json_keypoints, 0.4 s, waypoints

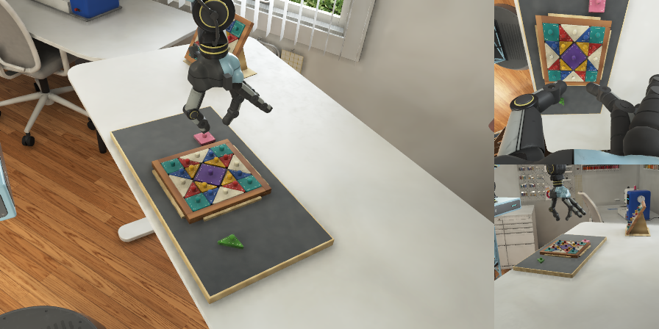R 622 -7 231, 7 1 -100, 100 3 7, 35, tips 0 -30 176, 30 124 157, 0 28 178, -30 123 158. Base. Camera 229 -751 822, 42 63 -65, 87 -49 8
{"arm": {"points": [613.3, -8.1, 350.3, 594.4, -8.1, 228.7, 649.0, -6.6, 232.5], "thumb": [0.0, -30.4, 176.3], "index": [30.3, 124.4, 157.1], "middle": [0.0, 27.6, 178.3], "ring": [-30.3, 123.4, 158.2]}, "base": [0.0, 0.0, 0.000]}

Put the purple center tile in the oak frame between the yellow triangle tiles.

{"done": true}
